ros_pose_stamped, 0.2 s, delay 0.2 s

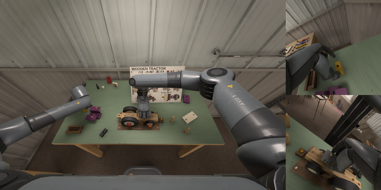R 463 -19 942, 0 -3 -100, -100 -1 0, 30, tips 17 25 123, 26 72 124, 6 71 124, -15 70 121. L 547 469 911, 23 1 -97, 14 -99 2, 34, tips 17 -12 123, 27 -81 125, 6 -44 75, -13 -40 67. Base. Head 0 50. Camera 127 0 1527, 64 0 -77, 0 -100 0
right_pose: {position: {x: 0.4630, y: -0.0188, z: 0.9422}, orientation: {x: 0.711, y: -0.703, z: 0.011, w: 0.013}}
right_gripper: {position: 0.0300}
right_thumb: {thumb_x: 0.0172, thumb_y: 0.0248, thumb_z: 0.1232}
right_index: {index_x: 0.0258, index_y: 0.0716, index_z: 0.1244}
right_middle: {middle_x: 0.0056, middle_y: 0.0710, middle_z: 0.1242}
right_ring: {ring_x: -0.0146, ring_y: 0.0700, ring_z: 0.1206}
left_pose: {position: {x: 0.5473, y: 0.4690, z: 0.9112}, orientation: {x: 0.991, y: 0.071, z: 0.117, w: 0.002}}
left_gripper: {position: 0.0341}
left_thumb: {thumb_x: 0.0169, thumb_y: -0.0119, thumb_z: 0.1233}
left_index: {index_x: 0.0266, index_y: -0.0808, index_z: 0.1251}
left_middle: {middle_x: 0.0056, middle_y: -0.0441, middle_z: 0.0753}
left_ring: {ring_x: -0.0131, ring_y: -0.0405, ring_z: 0.0671}
base: {forward: 0.0000, left: 0.0000, turn_left: 0.000}
head: {pan: 0.002, tilt: 0.873}

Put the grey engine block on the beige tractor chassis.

right_pose: {position: {x: 0.4632, y: -0.0187, z: 0.9189}, orientation: {x: 0.711, y: -0.703, z: 0.012, w: 0.013}}
right_gripper: {position: 0.0154}
right_thumb: {thumb_x: 0.0199, thumb_y: 0.0537, thumb_z: 0.1130}
right_index: {index_x: 0.0248, index_y: 0.0540, index_z: 0.1195}
right_middle: {middle_x: 0.0056, middle_y: 0.0629, middle_z: 0.1213}
right_ring: {ring_x: -0.0146, ring_y: 0.0659, ring_z: 0.1197}
left_pose: {position: {x: 0.5476, y: 0.4689, z: 0.9110}, orientation: {x: 0.991, y: 0.071, z: 0.116, w: 0.002}}
left_gripper: {position: 0.0344}
left_thumb: {thumb_x: 0.0169, thumb_y: -0.0116, thumb_z: 0.1234}
left_index: {index_x: 0.0268, index_y: -0.0805, index_z: 0.1253}
left_middle: {middle_x: 0.0056, middle_y: -0.0441, middle_z: 0.0754}
head: {pan: 0.002, tilt: 0.874}
